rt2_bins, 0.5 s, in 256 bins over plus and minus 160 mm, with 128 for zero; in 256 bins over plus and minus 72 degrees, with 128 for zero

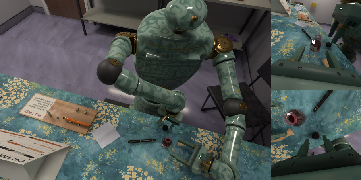R 437 -5 813, 0 0 -100, -48 -88 0, 46. L 555 36 805, -55 -78 -31, -82 58 0, 70. Base. Camera 811 -174 1563, -62 1 -79, -3 100 3

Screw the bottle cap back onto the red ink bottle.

0 129 128 121 128 128 141 148 128 128 127 128 128 127 93 128 128 128
